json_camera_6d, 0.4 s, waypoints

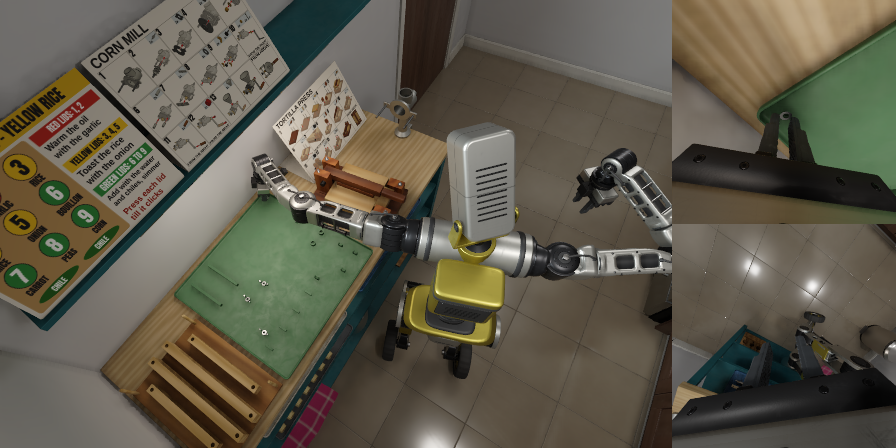R 772 -62 1177, 9 49 87, 18 85 -50, 34. L -296 -114 1539, -12 51 85, 13 86 -50, 14. Base. Camera 1279, -9 -49 -87
{"right": {"position": [0.772, -0.062, 1.177], "rotation": [0.979, -0.201, 0.014, 0.182, 0.849, -0.497], "gripper": 0.034}, "left": {"position": [-0.296, -0.114, 1.539], "rotation": [0.984, -0.056, 0.170, 0.135, 0.857, -0.498], "gripper": 0.014}, "base": [0.000, 0.000, 0.000]}

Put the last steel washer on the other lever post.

{"right": {"position": [0.772, -0.061, 1.176], "rotation": [0.979, -0.201, 0.014, 0.182, 0.849, -0.497], "gripper": 0.034}, "left": {"position": [-0.294, -0.108, 1.548], "rotation": [0.985, -0.057, 0.165, 0.133, 0.858, -0.496], "gripper": 0.029}, "base": [0.000, 0.000, -0.001]}
